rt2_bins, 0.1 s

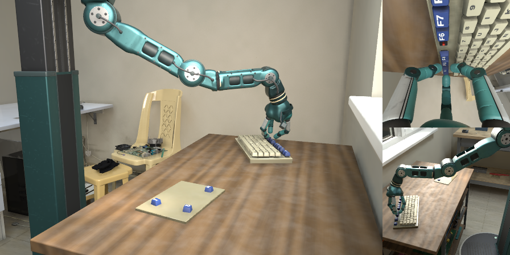R 669 166 56, -11 51 -85, -88 34 32, 20, tips 0 -19 152, 16 9 152, -15 9 153. Base. Camera 477 -1101 319, -9 98 -19, 100 9 0

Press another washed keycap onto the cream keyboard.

0 128 128 130 128 123 134 219 128 128 128 128 128 128 128 128 128 128 128 128
